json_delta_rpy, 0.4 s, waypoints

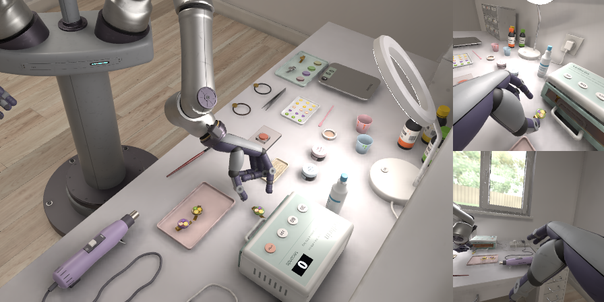R 510 -80 218, 32 66 -68, 85 12 51, 106, tips 16 -12 136, 28 115 137, 6 116 138, -18 116 134. L 674 435 44, 65 13 -75, 31 -95 10, 22, tips 16 -20 137, 25 -82 138, 6 -36 98, -11 -31 88. Camera 1302 221 835, -69 15 -71, 18 98 4

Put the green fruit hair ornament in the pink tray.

{"right": {"position": {"x": -0.1, "y": 0.0, "z": 0.0}}, "left": {"position": {"x": 10.5, "y": -1.2, "z": -11.1}, "rotation": {"roll": 0.1, "pitch": -0.1, "yaw": -0.1}, "grip": 0.18, "thumb": {"thumb_x": 1.0, "thumb_y": -3.0, "thumb_z": 0.0}, "index": {"index_x": 0.0, "index_y": 3.0, "index_z": 0.0}, "middle": {"middle_x": 0.0, "middle_y": -0.1, "middle_z": 0.2}, "ring": {"ring_x": 0.0, "ring_y": 0.1, "ring_z": -0.7}}}
